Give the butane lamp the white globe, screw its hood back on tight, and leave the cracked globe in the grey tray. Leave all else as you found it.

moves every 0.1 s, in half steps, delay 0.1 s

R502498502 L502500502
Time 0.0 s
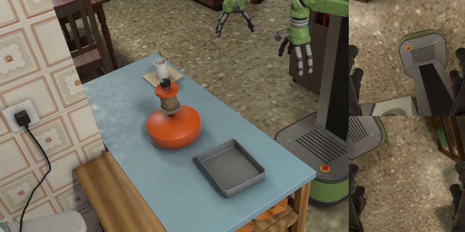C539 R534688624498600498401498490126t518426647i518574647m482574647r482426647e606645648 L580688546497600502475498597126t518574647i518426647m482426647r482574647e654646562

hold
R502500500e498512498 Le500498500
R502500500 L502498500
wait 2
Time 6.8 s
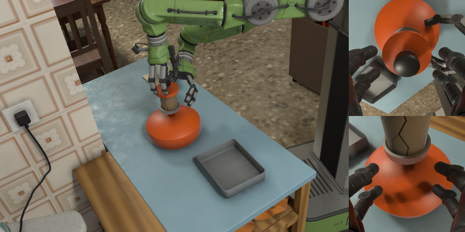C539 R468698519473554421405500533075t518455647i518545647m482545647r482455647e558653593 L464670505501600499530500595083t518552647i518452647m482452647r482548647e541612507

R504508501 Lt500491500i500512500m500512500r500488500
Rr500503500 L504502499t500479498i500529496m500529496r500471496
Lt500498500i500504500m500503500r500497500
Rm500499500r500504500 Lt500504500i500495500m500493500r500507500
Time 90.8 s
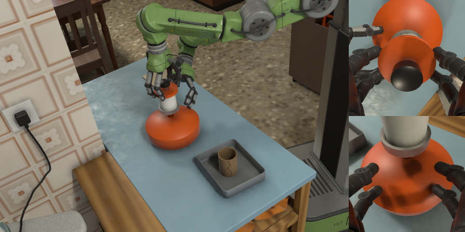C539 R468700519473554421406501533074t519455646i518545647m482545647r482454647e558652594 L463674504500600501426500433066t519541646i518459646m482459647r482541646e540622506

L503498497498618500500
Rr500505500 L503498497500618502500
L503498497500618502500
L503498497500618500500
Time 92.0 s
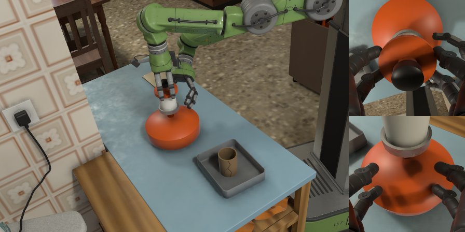C539 R468700519472554421406500533074t519455646i518545647m482546647r482456647e558652593 L463674504500600500498500600066t520541647i518459646m482460647r482541646e540617506

L504498501500520500500
Rr500502500
Li501516498m501513498r501487499
Rr500501500 Lt499493499i501512499m501510499r501490499
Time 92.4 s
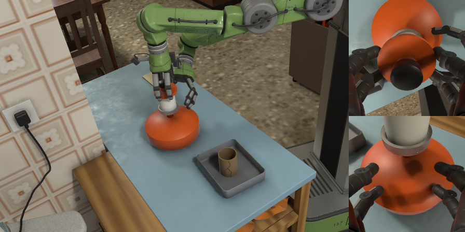C539 R468700519472555421406500533074t519455646i518545647m482546647r482457647e558652594 L463674504500600500505500600068t520541647i518457646m482460647r482541646e541617506

R503500497 Lt500498500i500504500m500503500r500497500
R503498497 Lt500501500i500499500m500499500r500501500
Rm500499500r500500501 Lt500501500i500499500m500499500r500501500
R502496500 Lt500502500i500499500m500498500r500502500
R503486505r500498500 Lt500502500i500499500m500498500r500503500
R505470513 L502496500t500506500i500495500m500494500r500506500
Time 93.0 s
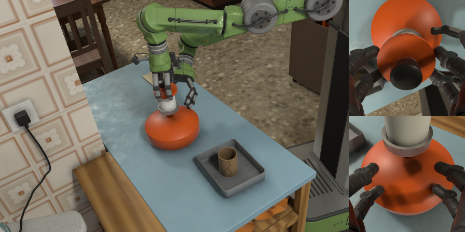C539 R468699519472555421406500533074t519455646i518545647m482546647r482456647e558652594 L463674504500600500506500600073t520544647i518455646m482457647r482543646e541617506

R502454528502502500500 L504478499t499510500i500490500m500487499r500511500
R498446546505506497500 L506454499500500502500t499513500i500487500m500485500r500514500
R492444563507508496500 L510428490499500506500i500491500m500490500r500510500
R488448574509510496500 L517416478499500515500
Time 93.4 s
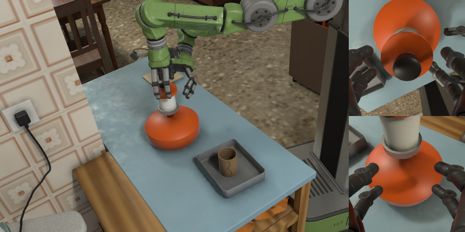C539 R468689528470557424407500537074t519455646i518545647m482545647r482455647e561651596 L463666503498600500506500600098t519557647i518443647m482443647r482556647e542615506

R485454577511510495500 L528434459499500525500
R485460571511510495500 L536464443501500533500
R490470554509508496500 L540482433500500537500
R492478535506506499500 L540486431500500537500
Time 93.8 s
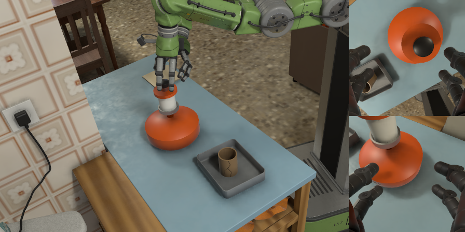C539 R465681542467563430410500543074t519455646i518545647m482545647r482455647e562649599 L469656493476597500506501600100t519558647i518442647m482442647r482557647e555624501

R496490517 L538486434498500537500
R500496508 L536488441498500535500
L529490455500500527500
L522494468500500518500
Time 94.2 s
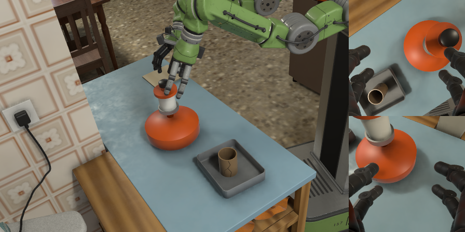C539 R464680545466564431410500544074t519455646i518545647m482545647r482455647e561648600 L475653481454589500506503600100t519558647i518442647m482442647r482557647e570635498

L511496483
hold
hold
hold
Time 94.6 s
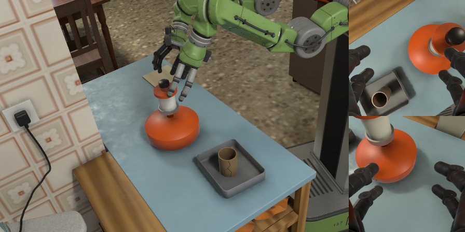C539 R464680545466564431410500544074t519455646i518545647m482545647r482455647e561648600 L476653479450587500506503600100t519558647i518442647m482442647r482557647e572637497

R502498500
L504498501500500502500
hold
R504498499
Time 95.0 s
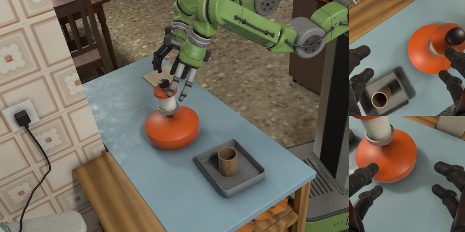C539 R464680545466564431410500544074t519455646i518545647m482545647r482455647e561648600 L476653479450586500506503600100t519558647i518442647m482442647r482557647e572637497

Re493512497
R502498500
hold
hold
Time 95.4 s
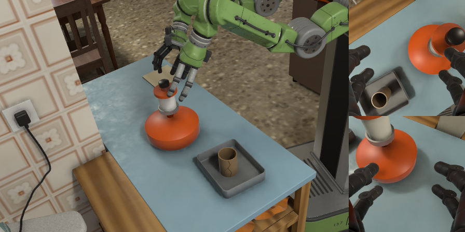C539 R464680544466564431410500544074t519455646i518545647m482545647r482455647e561649599 L476653479450586500506503600100t519558647i518442647m482442647r482557647e572637497

hold
hold
hold
hold
